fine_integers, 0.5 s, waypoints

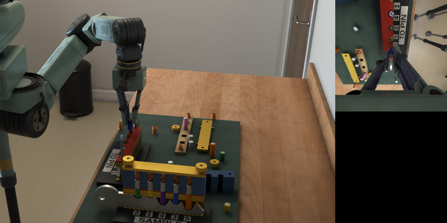R 526 -11 134, 0 0 -100, -99 15 0, 11. Base. Camera 616 -1220 744, 1 90 -44, 100 0 2
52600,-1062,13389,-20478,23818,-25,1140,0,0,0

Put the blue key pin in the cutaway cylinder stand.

52693,-975,12344,-20476,23829,-19,788,-11,13,1
